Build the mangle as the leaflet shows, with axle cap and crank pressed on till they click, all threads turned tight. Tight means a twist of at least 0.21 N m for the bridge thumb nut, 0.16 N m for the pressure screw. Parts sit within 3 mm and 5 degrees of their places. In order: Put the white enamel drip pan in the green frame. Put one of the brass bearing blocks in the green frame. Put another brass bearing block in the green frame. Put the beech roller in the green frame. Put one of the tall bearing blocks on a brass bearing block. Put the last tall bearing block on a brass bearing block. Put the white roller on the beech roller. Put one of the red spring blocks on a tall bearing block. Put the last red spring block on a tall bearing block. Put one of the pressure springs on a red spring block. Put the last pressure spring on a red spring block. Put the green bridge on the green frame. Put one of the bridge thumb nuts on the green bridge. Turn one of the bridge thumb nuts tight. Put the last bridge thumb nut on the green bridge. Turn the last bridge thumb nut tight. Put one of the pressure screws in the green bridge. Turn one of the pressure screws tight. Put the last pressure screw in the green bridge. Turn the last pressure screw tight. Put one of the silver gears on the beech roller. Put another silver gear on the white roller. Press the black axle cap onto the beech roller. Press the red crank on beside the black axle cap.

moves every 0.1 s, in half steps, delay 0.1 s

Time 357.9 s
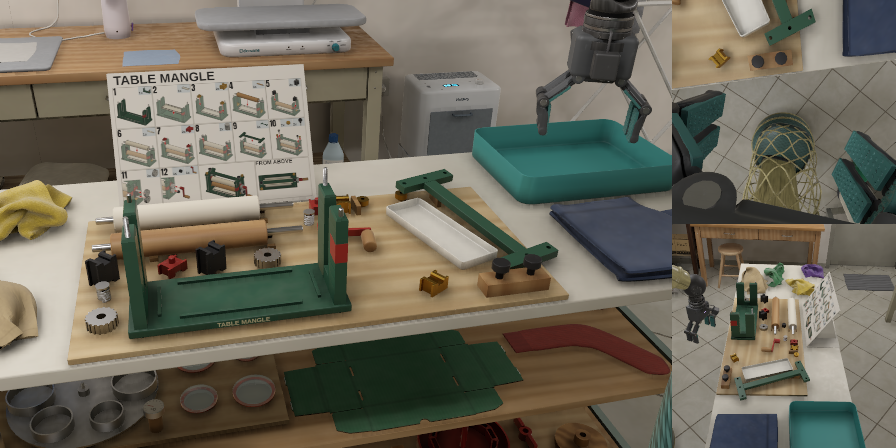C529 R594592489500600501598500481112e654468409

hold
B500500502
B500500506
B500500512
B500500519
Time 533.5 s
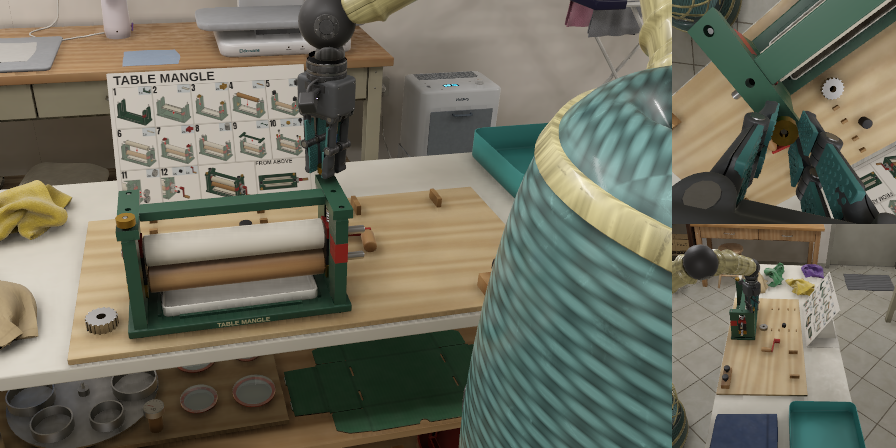C529 R498617514500600501430499572023e604503503

R500500500500610498500
R500500500502610498500e455446459
R502500500502610498500
R502500500500610498500
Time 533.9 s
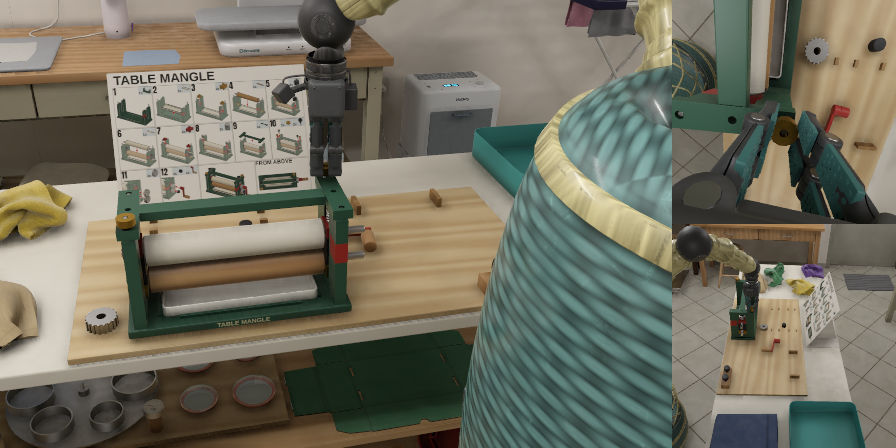C529 R498617514500600500506500600023e595491495

R502500500502610498500e439448447
R502500500502610498500
R502500502502610498500
R502500502502610498500e428456440
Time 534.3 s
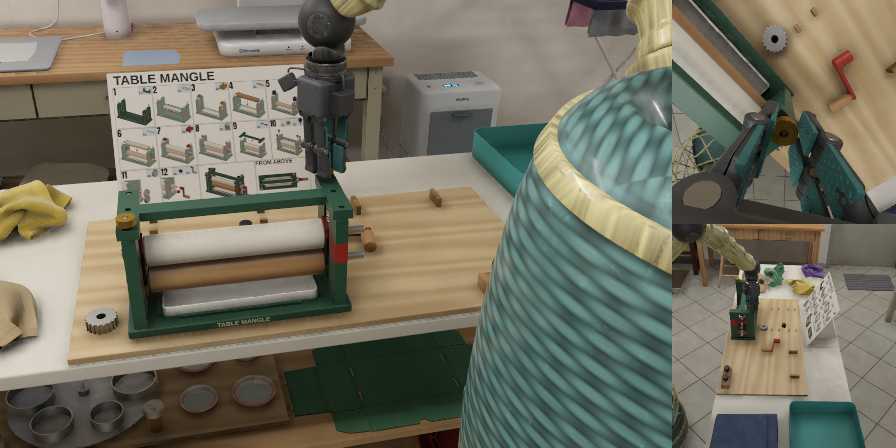C529 R498617514500600499578501562023e583480484

R502500502502612498500
R502498502502610498500
R502498502502610496500e424472437
R502498502502610496500
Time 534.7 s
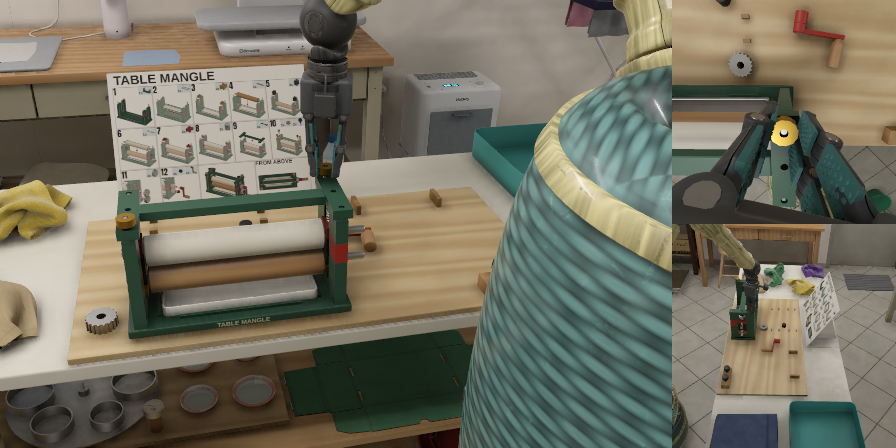C529 R498617514499600499599501484023e568472471

R502498502502610498500
R502498502502610498500
R502498502502610498500e422492439
R502498502502610498500
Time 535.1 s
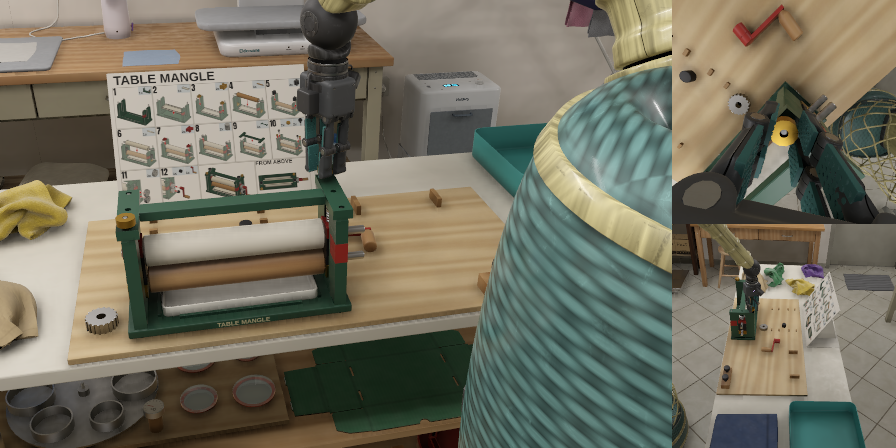C529 R498618514498600499554500416022e553468458

R502498504502610498500
R502498504502610496500e418510437
R502498504502580498500
R502498504502536498500
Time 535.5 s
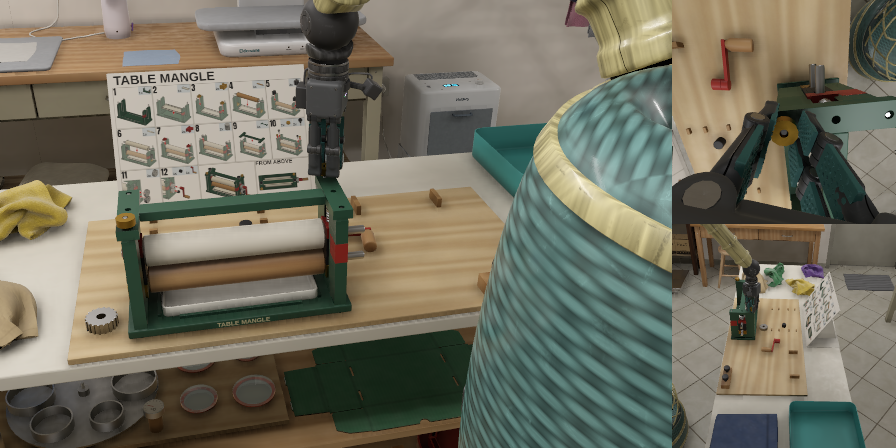C529 R498618514499600499474499404023e537469446

hold
hold
R502498504502498500511
hold
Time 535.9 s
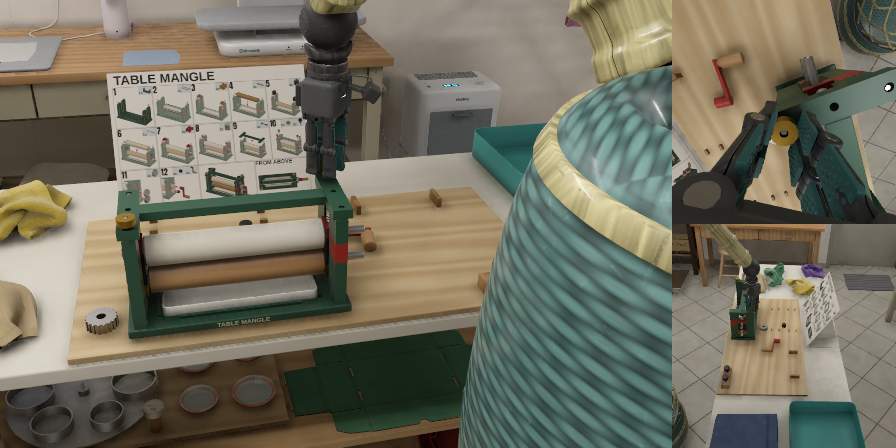C529 R498618514499600500458499409022e533469443

hold
hold
R498500496500490500500
R500500496500450500500
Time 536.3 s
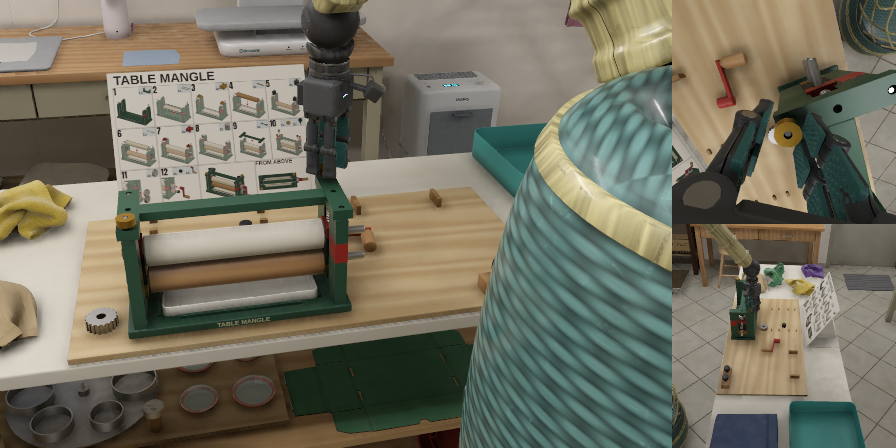C529 R499618515499600500459500409034e534469443

R500500500498410500500
R502500500498394498500
R500500500500392500500e571498556
R498498498500394500500
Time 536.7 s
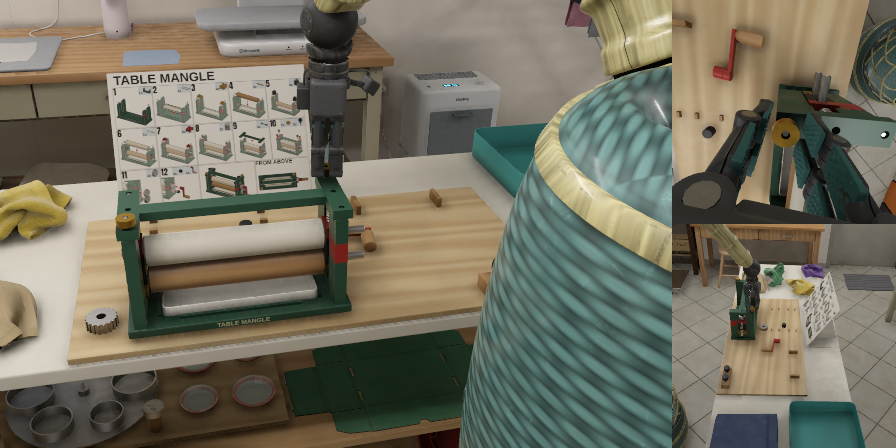C529 R499618515499600499514499401034e543468451

R500498498498394500500e574508560
R500500498498394500500
R500502500500392500500e574518562
R500502498500392500500
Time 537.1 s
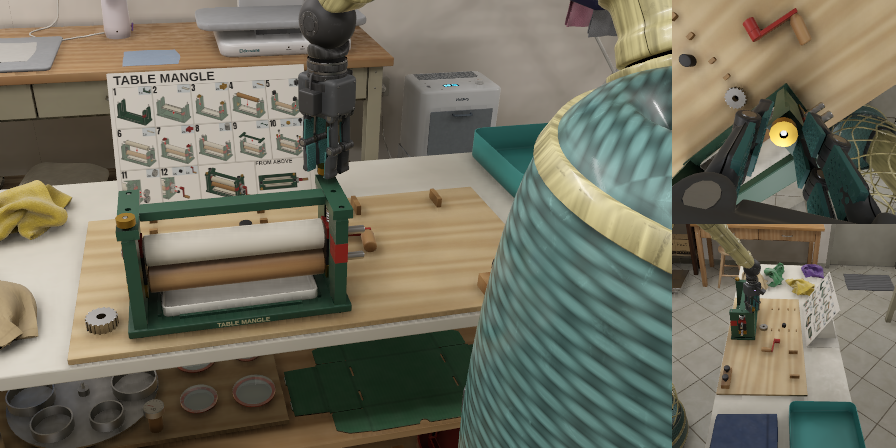C529 R498617514500600499581500442034e559469464

R500500498498394500500
R500498498498394500500e570532560
R500500498500394500500
R500500500500394500500e565542557
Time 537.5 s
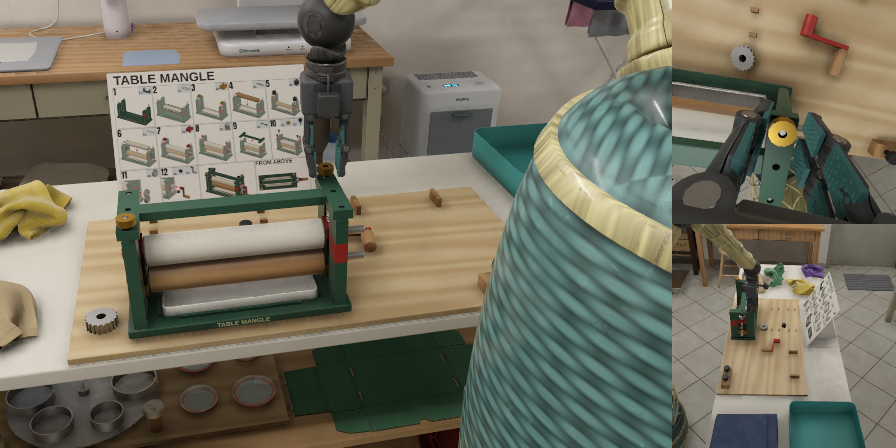C529 R498617514501600499598499520034e574475477

R500500498498392500500
R500500498498392500500
R500500498500394500500e557550552
R498500498500394500500
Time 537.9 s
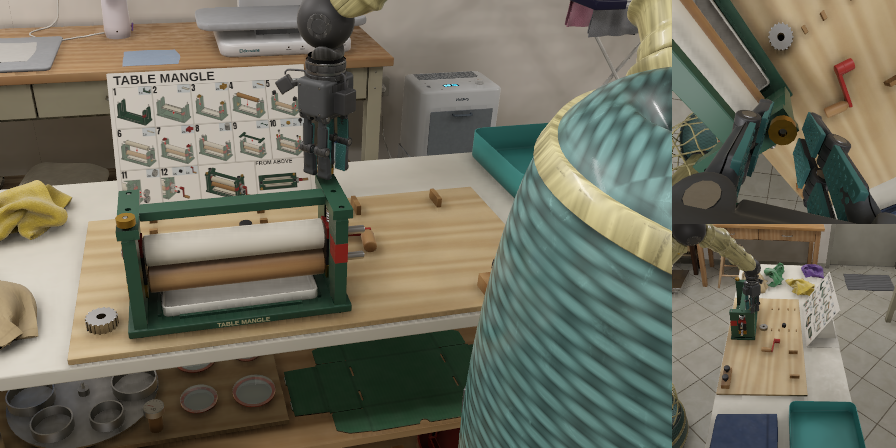C529 R498617515501600500553500585034e588485489

R500500498498394500500
R500500500498392500500e545554541
R500500498498392502500
R500500498498392502500e539554536
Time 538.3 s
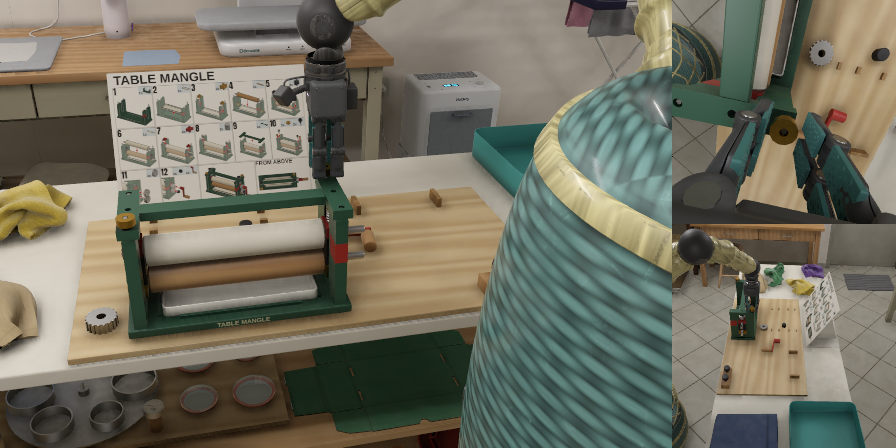C529 R498617514501600500475500597034e599496499

R498500498500394500500
R498500498500394500500e526548529
R498500498500392500500
R500500500500392500500e525546523
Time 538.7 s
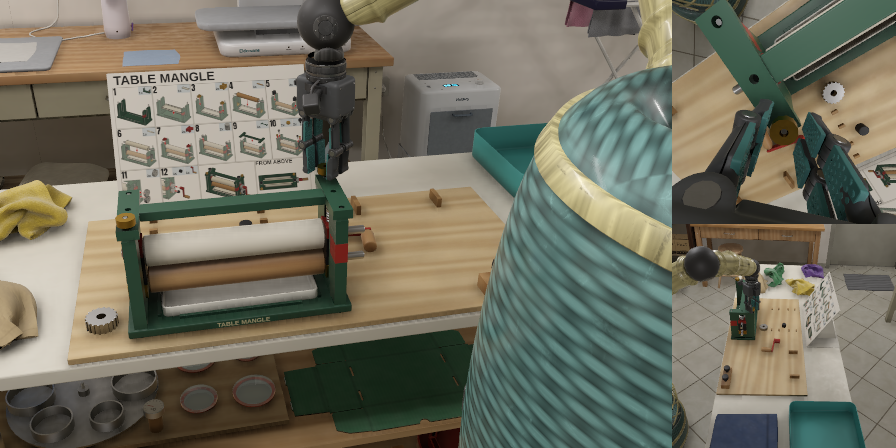C529 R498617514500600501412500548034e606507506

R500500498498394500500
R500500498498396500500
R500498498500404502500e520536516
R500500496500440502500
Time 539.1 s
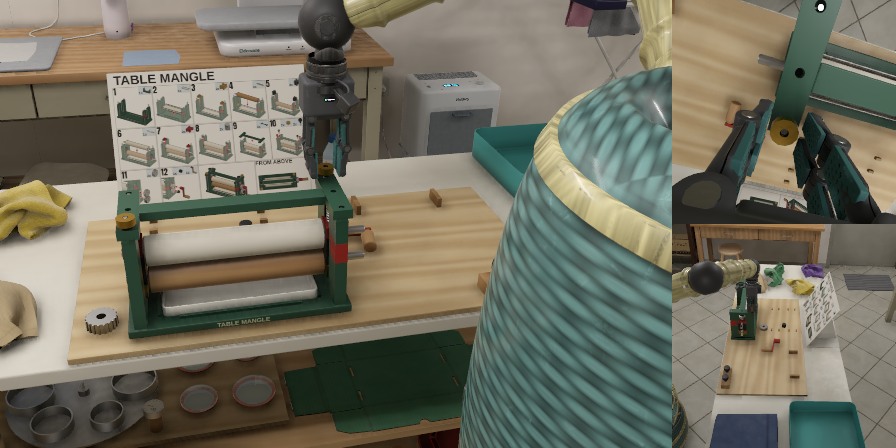C529 R498618515500600500405500470034e610516510

R500500498500480500500
hold
R498498498500500500479
hold
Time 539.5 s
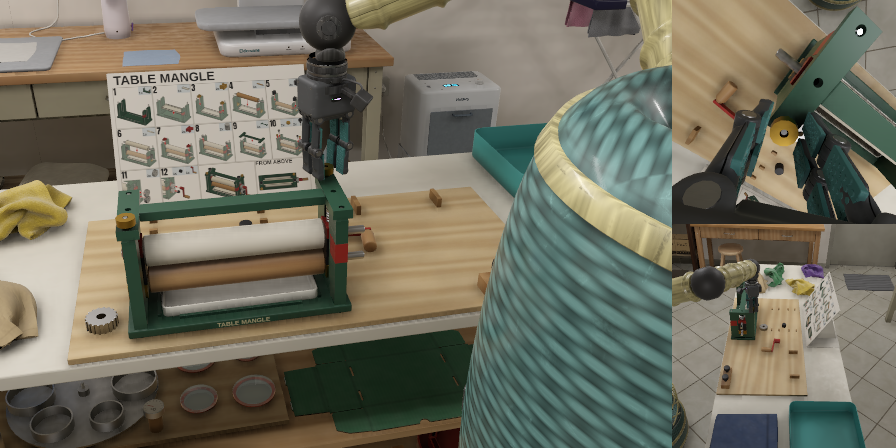C529 R498618514499600501416500446034e612519511

hold
hold
R500500500500508500500
R500500500500544500500
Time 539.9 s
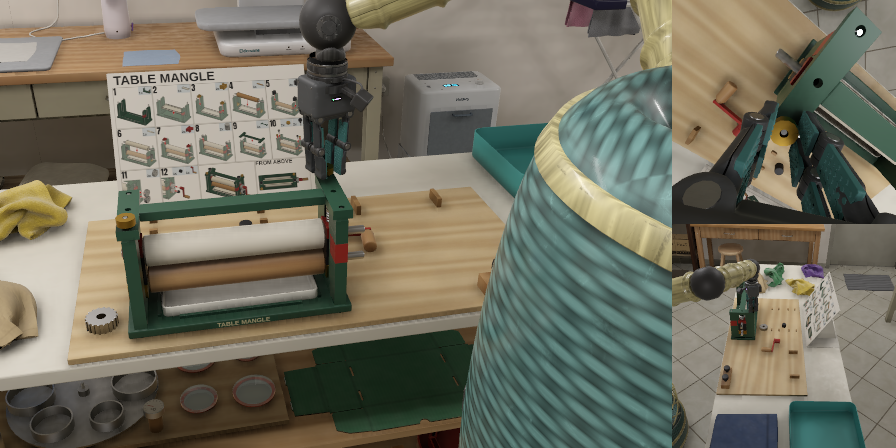C529 R498617514499600500416500445024e612519511

R500500500500584500500e486472488
R500500500502602498500e482466484
R500500500502606498500
R500500500502606498500e477456479
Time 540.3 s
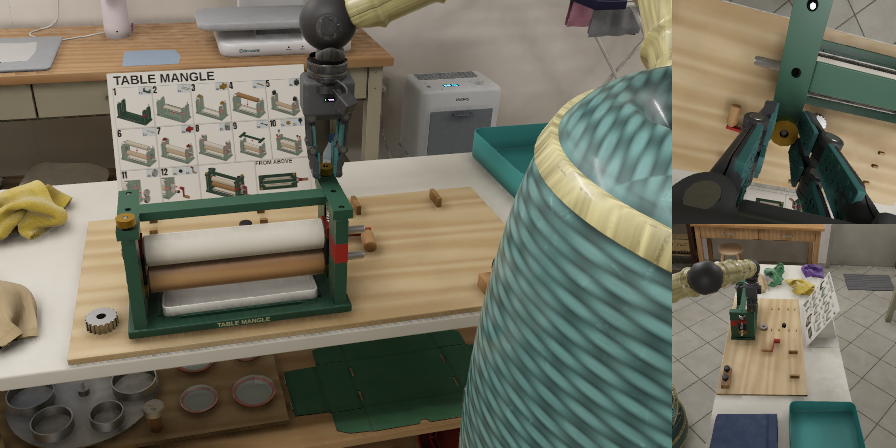C529 R498618514499600500400499495023e610514509

R500500500502606498500
R500500500502606498500e471452475
R500500500502608498500
R500500500502610498500e464448468
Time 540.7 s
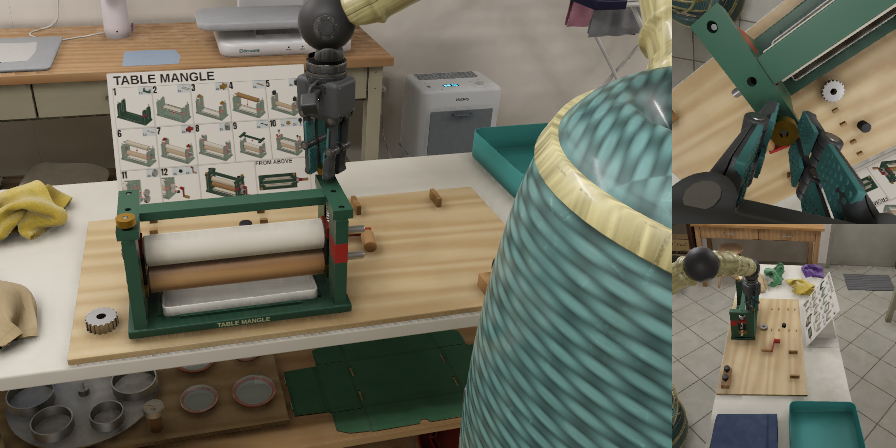C529 R498618514500600501427500568023e605505504

R500500500502610498500
R502500500502610498500
R502500500502610498500e455446457
R502500500502610498500
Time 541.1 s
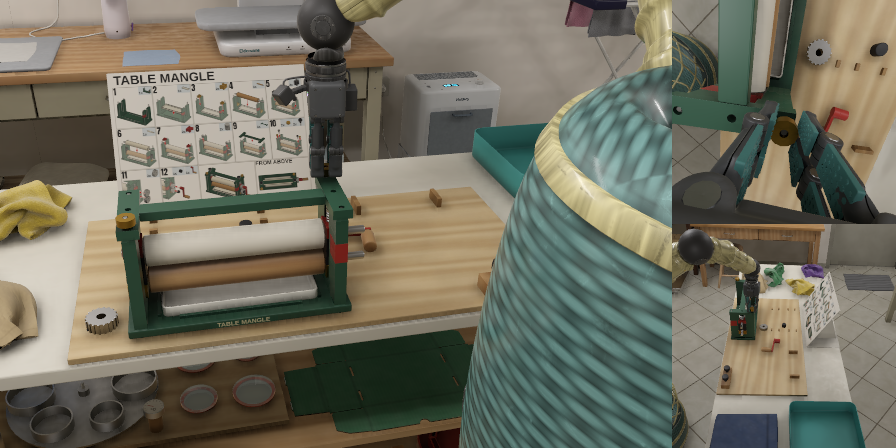C529 R498618514500600500501500600023e596493496

R502500500502612498500
R502500500502610498500e439448445
R502500500502610498500
R502498502502610498500
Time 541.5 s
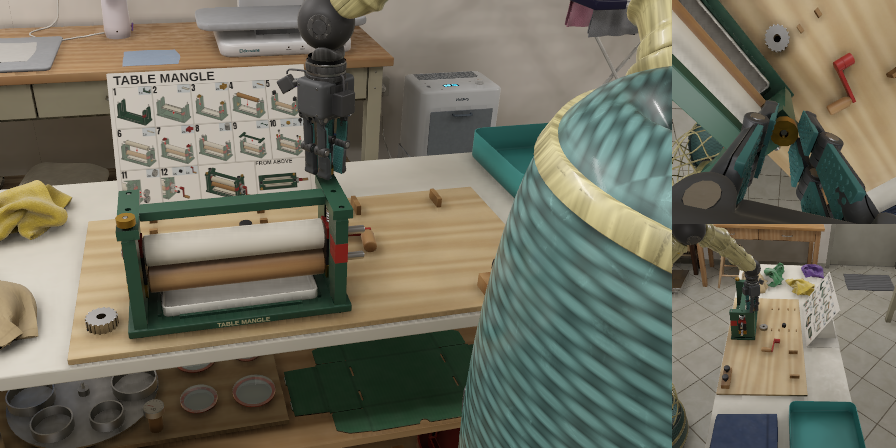C529 R498618514500600499575500566023e585482486

R502498502502612498500e428458440
R502498502502612498500
R502498502502610498500
R502498502502610498500e422472435
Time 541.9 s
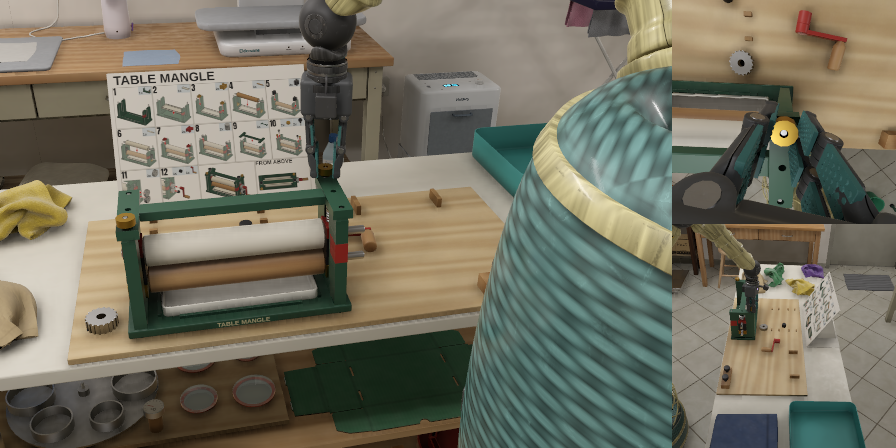C529 R498618514499600499599501488023e571474474

R502498502502610496500
R502498502502610496500e422484437
R502498502502610498500
R502498502502610498500
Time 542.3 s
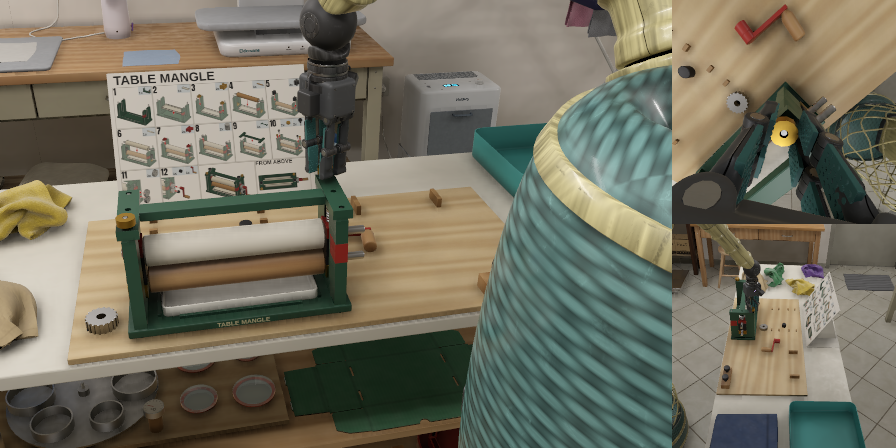C529 R498618514499600499558500418023e555469461

R502498502502610498500
R502498502502610498500e420504437
R502498504502610498500
R502496504502610498500
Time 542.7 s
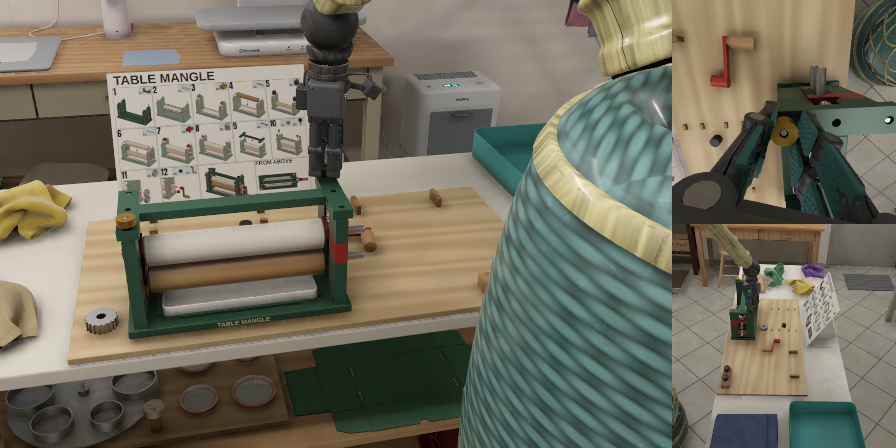C529 R498618514498600499478499402023e539468448

R502496504502610498510e418522435
R502496504502578498500
R502496504502532498500e458514467
R500500500502506498500
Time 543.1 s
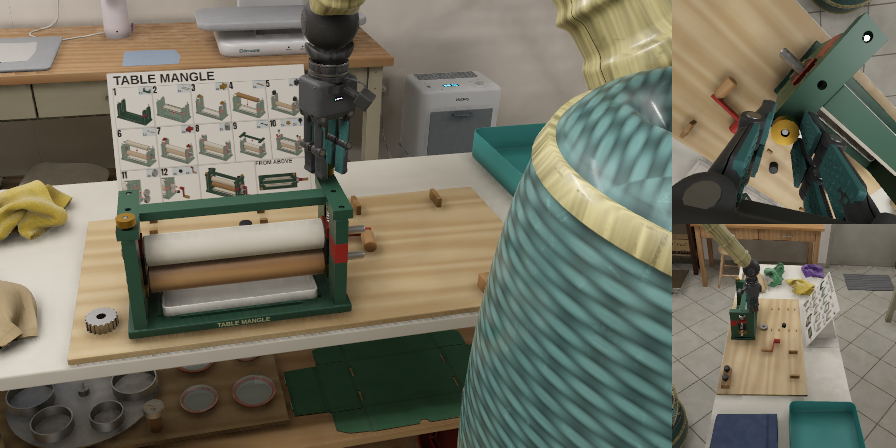C529 R498618514498600500418499443033e525472437

hold
hold
hold
hold
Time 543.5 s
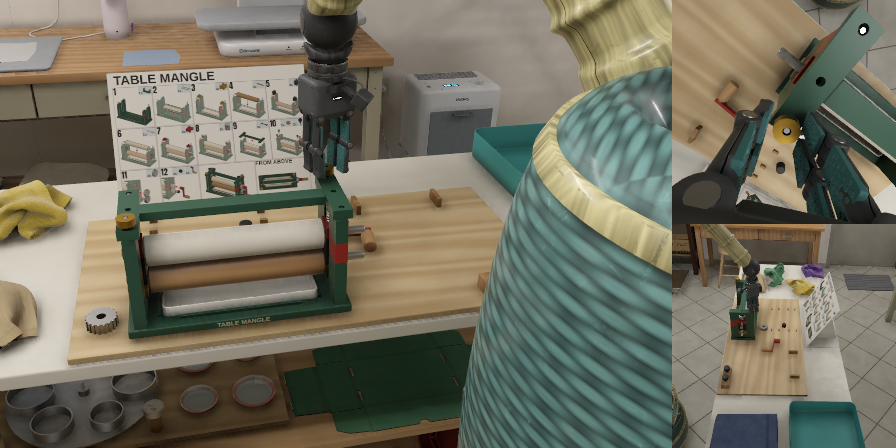C529 R498618515499600501417500445033e521473434

hold
R500500498500454500500
R500500498498410500500
R502500500498394500500e576480559
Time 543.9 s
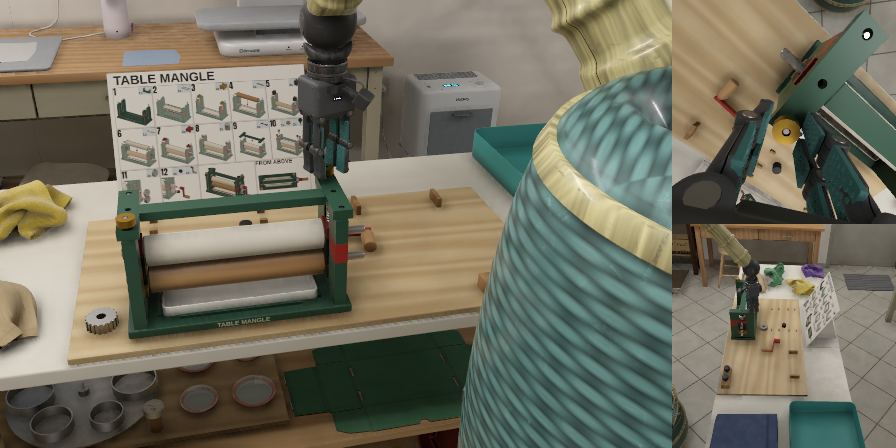C529 R498618514499600501425500434033e524472436

R502500502500392500500
R500500498500394500500
R498498498500394500500e576494559
R500500498498392500500
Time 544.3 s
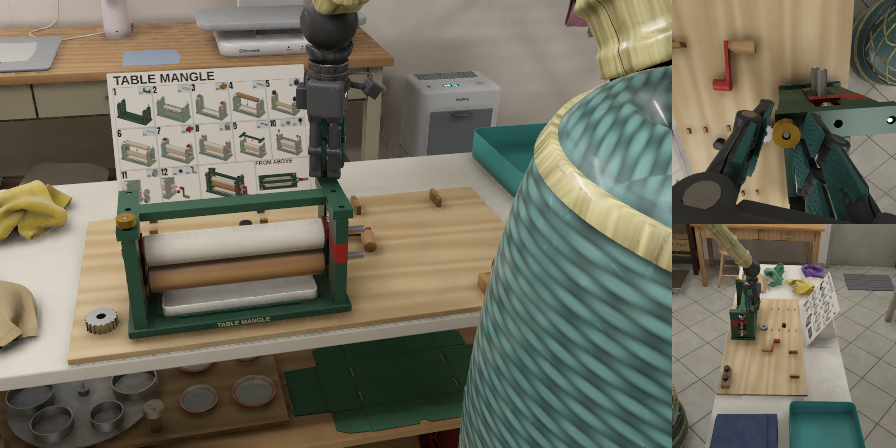C529 R498618514499600500496500400033e539468448

R500500500498394500500
R500500500498394500500
R498500498500392500500e574512562
R500500498500392500500
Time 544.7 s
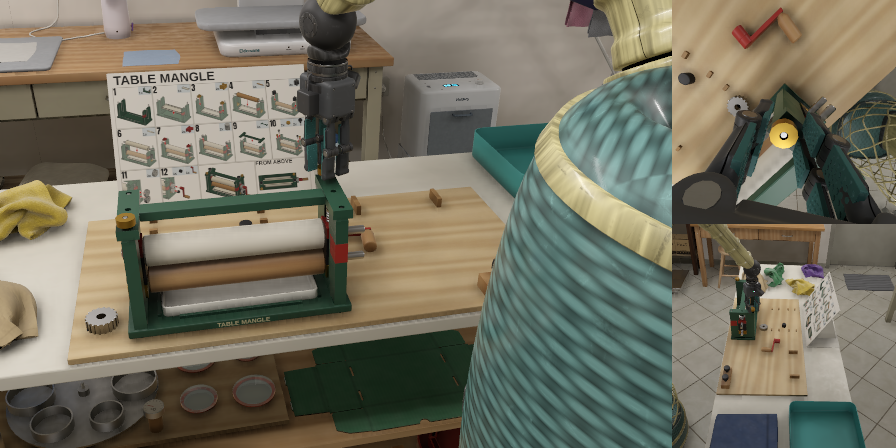C529 R498618515500600499570499429033e555469461

R502500498498394500500
R500500500498394500500e572528560
R500500498500392500500
R500500498500392500500e569538558
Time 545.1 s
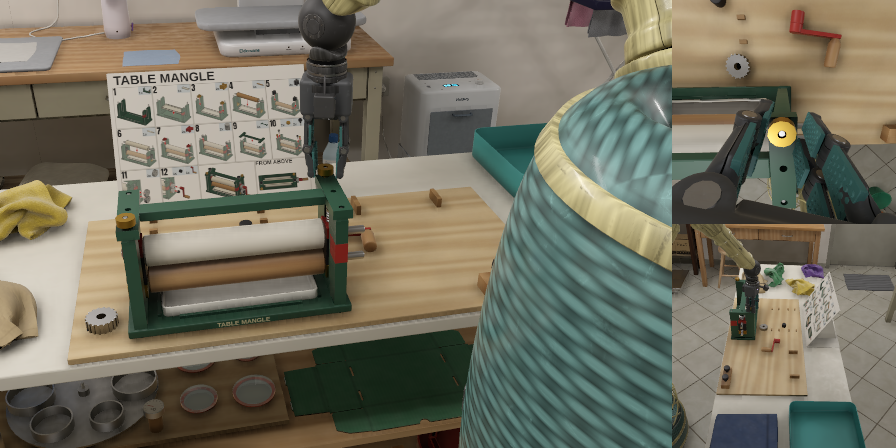C529 R498618514501600499600499503033e571474474

R500500498498394500500
R500500500498394500500
R500500500498392500500e559548555
R500500498500392500500
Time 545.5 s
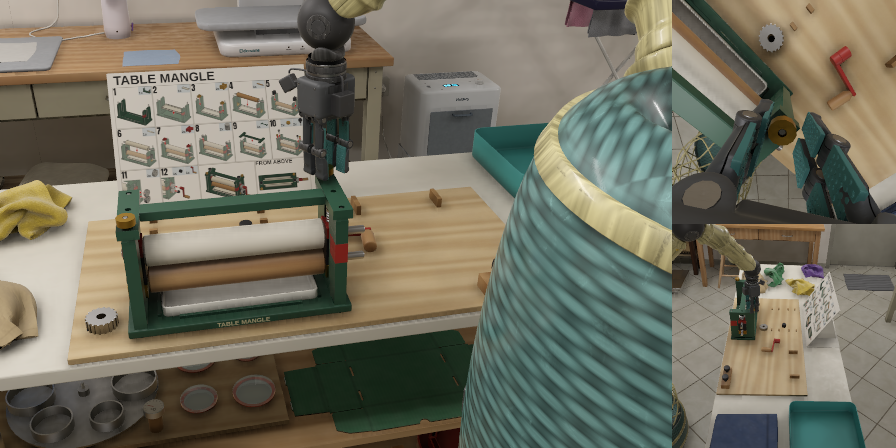C529 R498618514501600500574500567033e585482486

R500500498500394500500e552554548
R498500496498394500500
R498500498498394500500
R500500500500392502500e541552537
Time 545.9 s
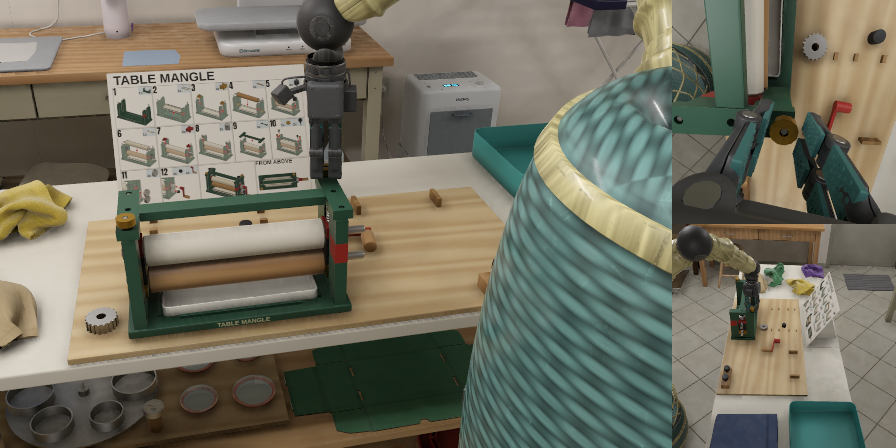C529 R498618514501600500491500600033e596494497

R500500498500392502500
R500500498498394500500e532552532
R498500498498394500500
R498500498500392500500e527548525
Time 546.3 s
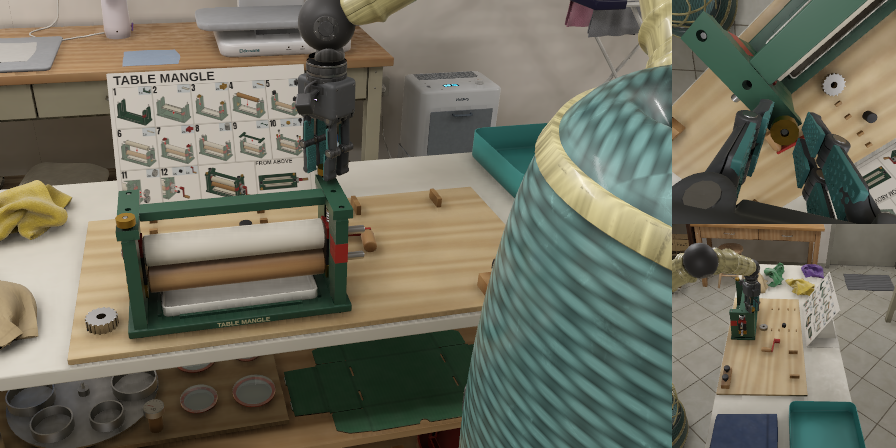C529 R499618514500600501428499569033e604505504

R500500498500392500500
R500500498500396500500
R500498498500402500500e518538518
R500500498500436500500
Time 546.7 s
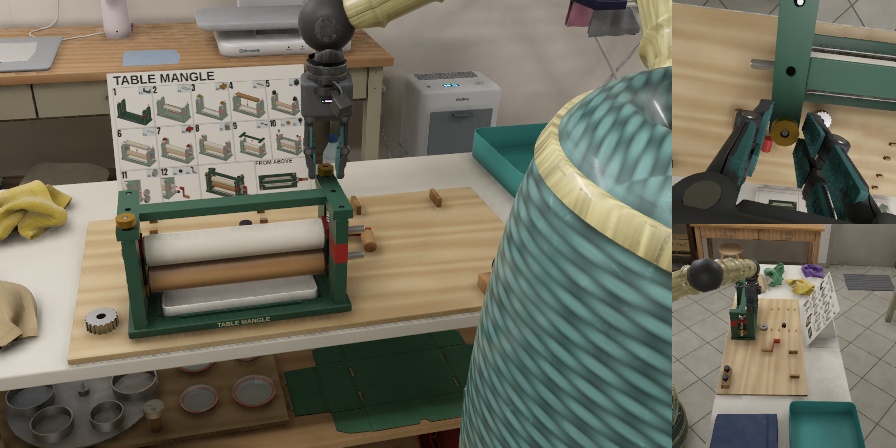C529 R498618515500600501401500486033e609514509

R500500500498476500500
hold
R498498496500500500479
hold
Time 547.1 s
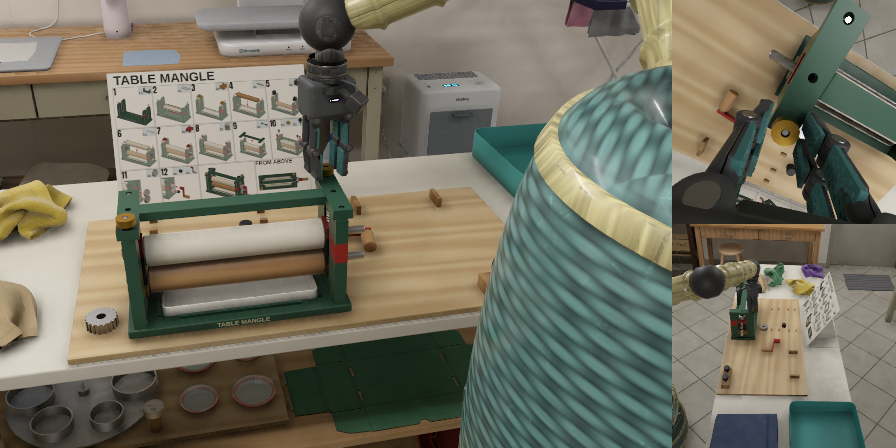C529 R498618515500600500409500458033e611518511

hold
hold
R500500500500506502500
R500500500500542500500
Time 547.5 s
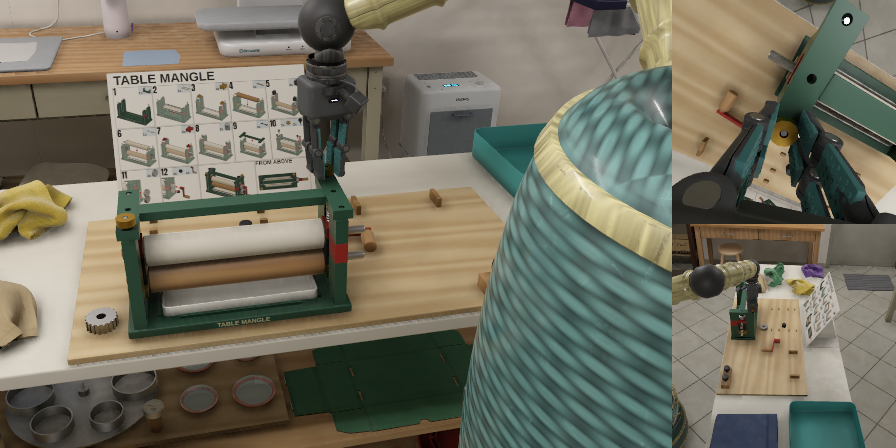C529 R498618514500600500409500458023e611518511

R500500500500582500500
R500500500502600500500e484464482
R500500500502606498500
R500500500502608498500e475456479
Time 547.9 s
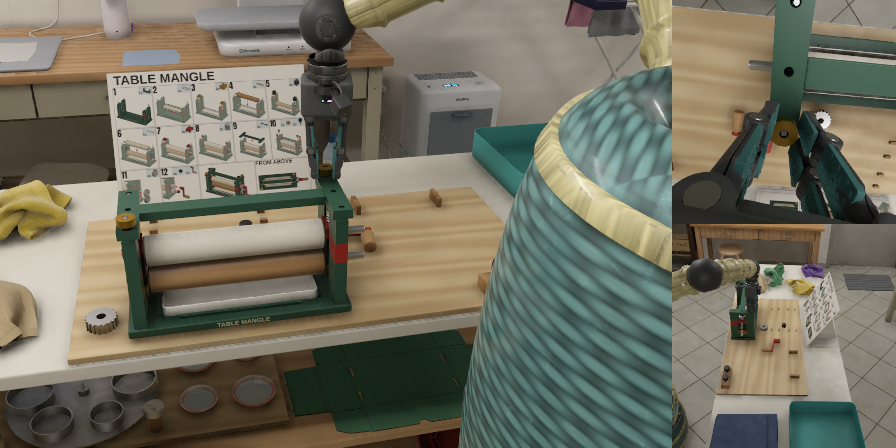C529 R498618514499600501400499507023e609513508

R500500500502608498500
R500500500502610498500
R500500500502610498500e464448468
R500500500502610498500
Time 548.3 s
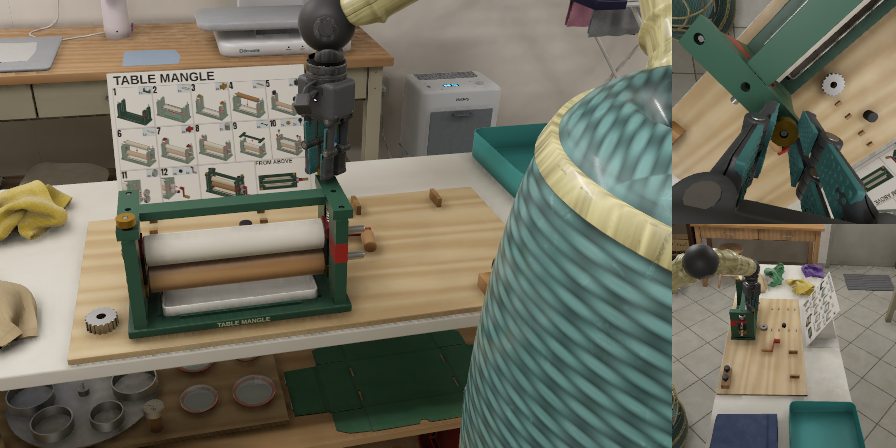C529 R498618514500600500437500578023e603502503

R502500500502610498500e459446461
R502500500502612498500
R502498500502610498500
R502498500502610498500e444446450
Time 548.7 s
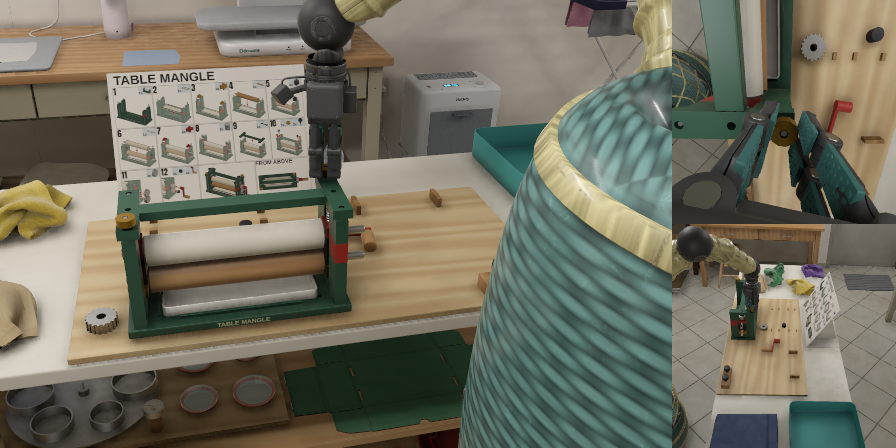C529 R498618514500600500516500599023e594491495

R502498500502610498500
R502498500502612498500
R502498500502612498500e431454442
R502498500502610498500
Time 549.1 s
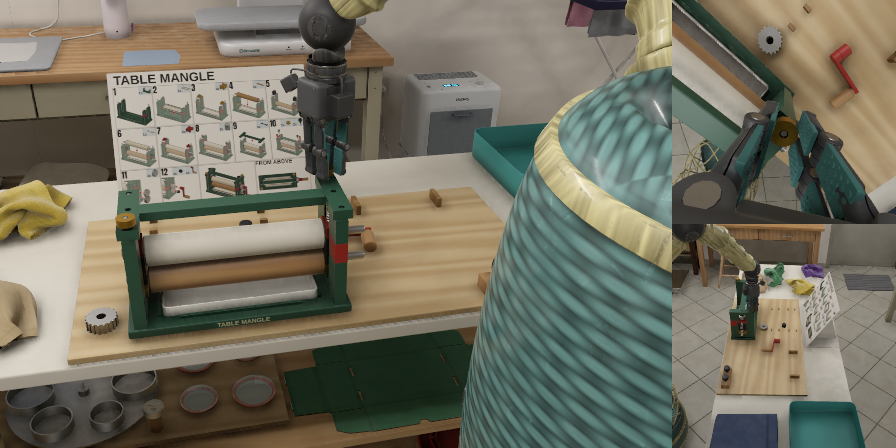C529 R498618514500600499584501554023e582480483

R502498502500610498500
R502498502500610496500e424468437
R502498502502610496500
R502498502502610496500e422476435
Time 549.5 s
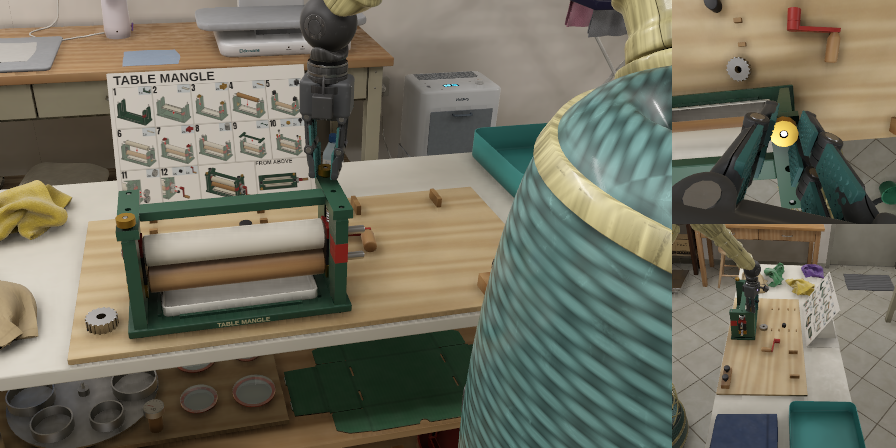C529 R498618514499600498597501474023e568473471

R502498502502610498500
R502498502502610498500e422486435
R502498502502610496500
R502498502502610496500e418498435
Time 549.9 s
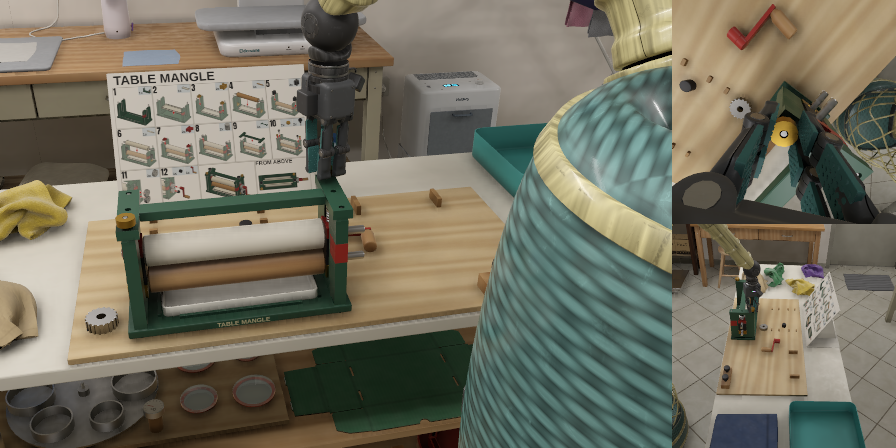C529 R498618514498600499546500411023e552469459

R502496502502610496500
R502496502502612498500
R502496504502612498500e418514435
R502496504502610498500
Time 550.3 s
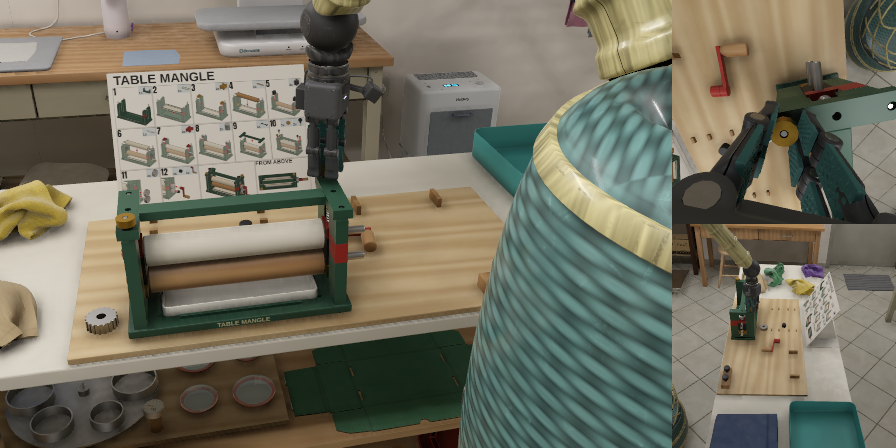C529 R498619514498600499464498407023e536469446

R502496504502608498511e418524435
R502496504502576498500
R502496504504532498500e458516467
hold
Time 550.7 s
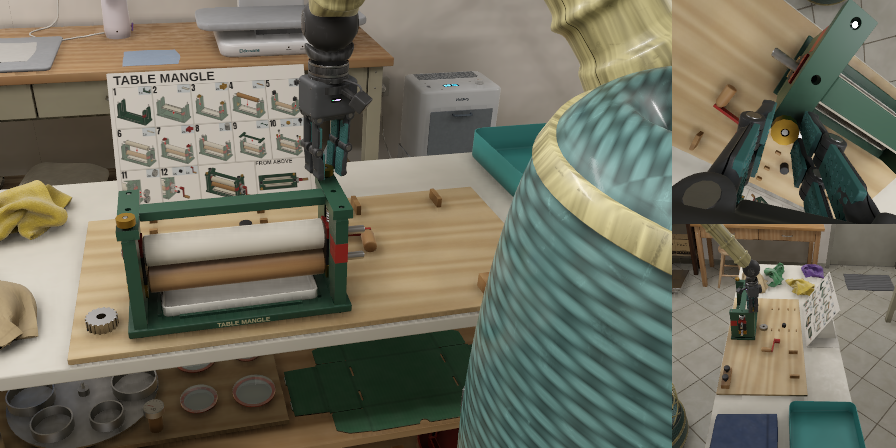C529 R498618514498600500411498455034e521473435

R498502498500500498500
hold
hold
hold
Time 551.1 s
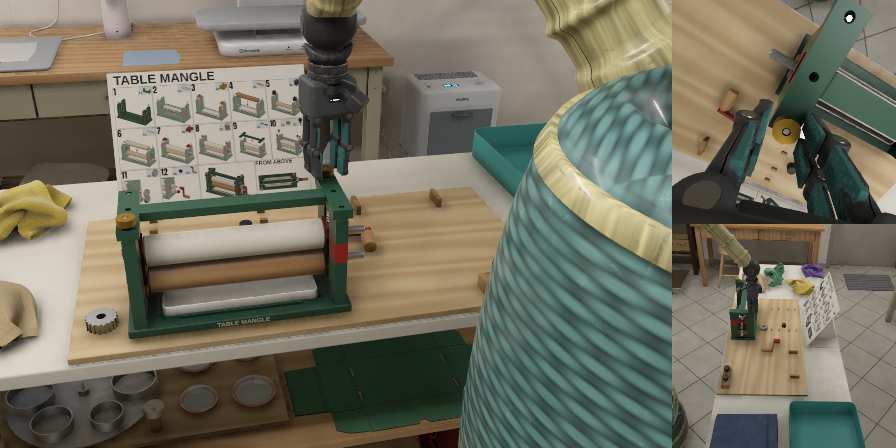C529 R498618515499600500409499458034e518474433

hold
R500498498500454500500
R500500498500408500500
R502500500500392500500e577474557
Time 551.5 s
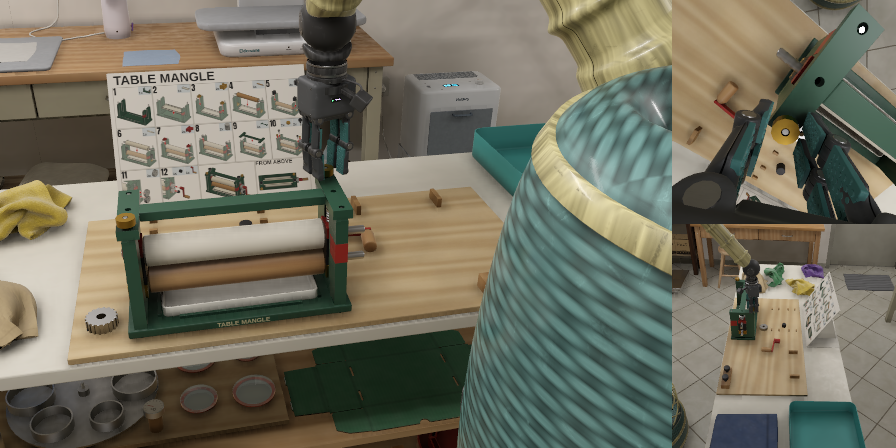C529 R498618514499600500422500437034e520473434

R502500500498392500500
R500498498498392500500
R498500498500392500500
R500500500500392500500e576496559
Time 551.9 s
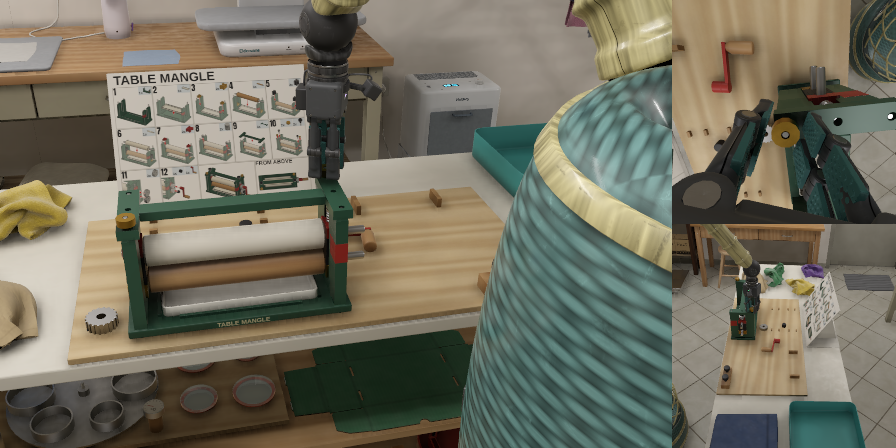C529 R498618514499600500493500400034e537469446

R500500500498394500500
R500500500498392500500
R500500498498392500500
R500498496498392500500e574514562
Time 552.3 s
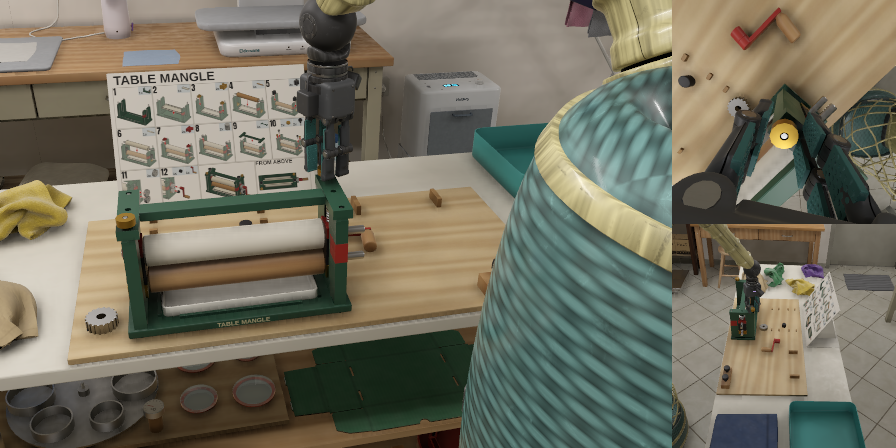C529 R498618515500600499569499427034e552469459

R500498498500394500500
R502500500500392500500e572524560
R500502498498392500500
R500500498498392500500
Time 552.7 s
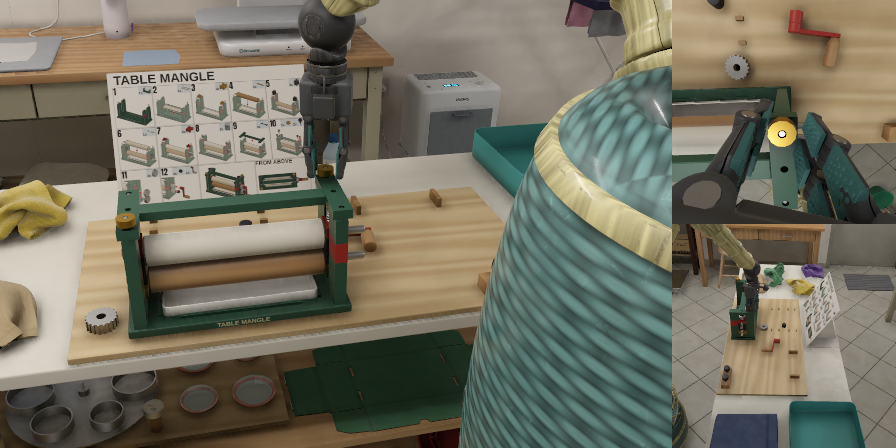C529 R499618514501600499600499491034e568473472

R500500500498394500500e567538558
R498500498500392500500
R500500498500392502500e563548557
R500500498498392500500
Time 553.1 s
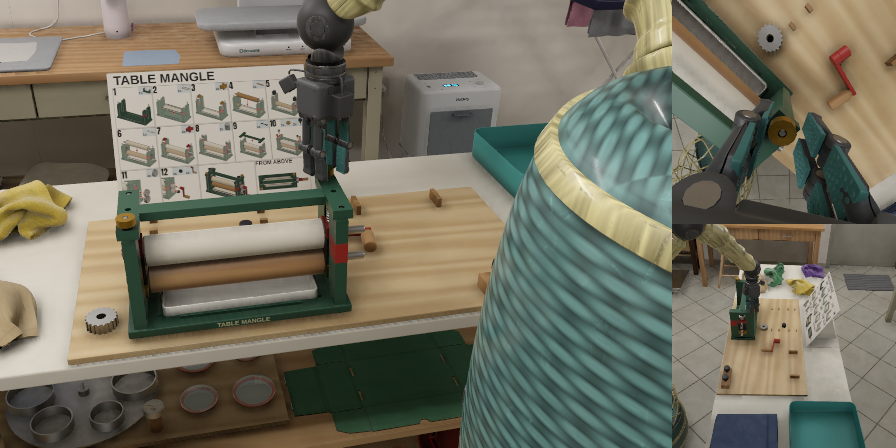C529 R498618514501600500567499574034e582481484

R500500500498392500500e557554552
R498502498500392500500
R500500498500392500500e547554543
R500498498498392500500
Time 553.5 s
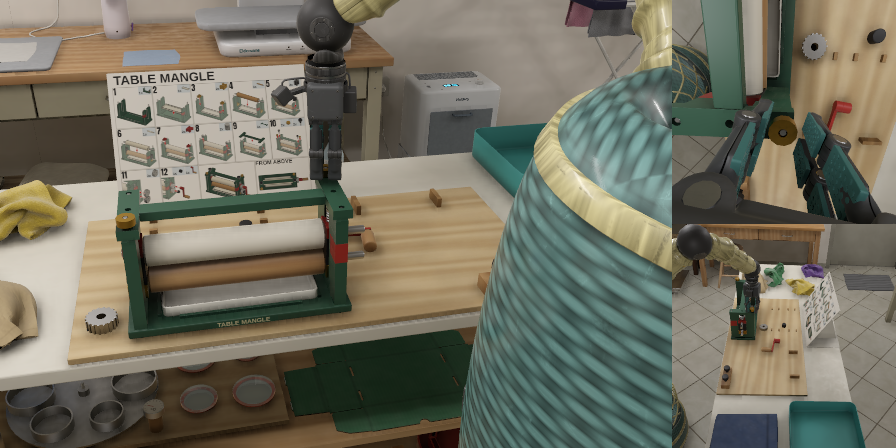C529 R498618515501600501492499600034e594492495

R500500498498392500500e543556539
R500502498500392502500
R498502498500400502500
R498498498500438500500e516528516
